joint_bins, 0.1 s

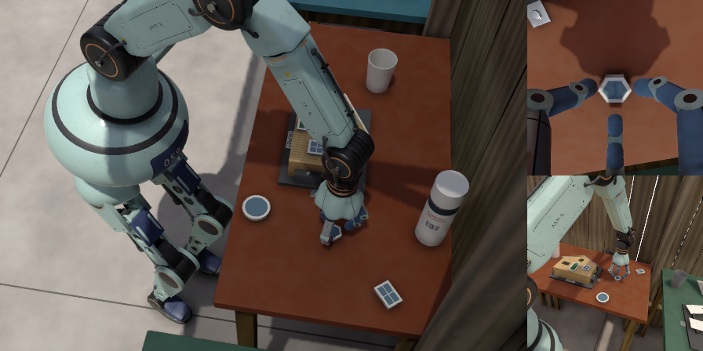R joints 2 33 102 1 36 24, 482 -21 846, 0 0 -100, 89 -46 0, 43, tips 0 -29 147, 26 15 146, -26 15 147. Torso joints 259. Base. Camera 671 -666 1968, -28 50 -82, 87 49 0

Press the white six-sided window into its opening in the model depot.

128 130 128 128 126 128 78 128 128 128 128 128 128 128 128 128 128 128 128 128
